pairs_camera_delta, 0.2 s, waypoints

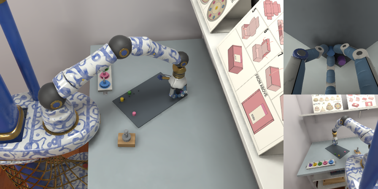R 180 0 1577, 0 65 76, 64 -58 50, 16, tips 0 -15 147, 13 8 146, -15 9 147. Base. Camera 1220, 0 -65 -76

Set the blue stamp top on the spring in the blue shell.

position x=-16 y=-8 z=-4 rotation rx=-0.2 ry=-0.1 rz=-0.5 grip=-15 thumb thumb_x=+0 thumb_y=+7 thumb_z=-3 index index_x=-7 index_y=-4 index_z=-4 middle middle_x=+9 middle_y=-5 middle_z=-4 | base forward=+0 left=+0 turn_left=+0.0
